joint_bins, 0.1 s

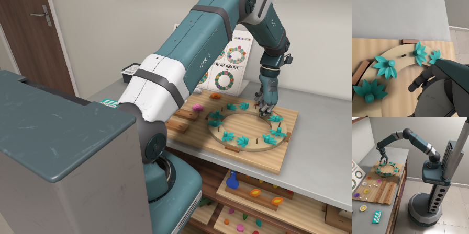R joints 9 53 73 65 128, 651 -73 89, 30 43 -85, -68 -53 -51, 36, tips 15 12 124, 15 82 125, 6 44 74. Torso joints 642. Base. Camera -195 -259 595, 69 46 -56, 54 -84 -3

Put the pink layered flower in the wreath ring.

125 123 139 113 100 97 128 128 128 128 128 128 128 128 128 128 128 128 128
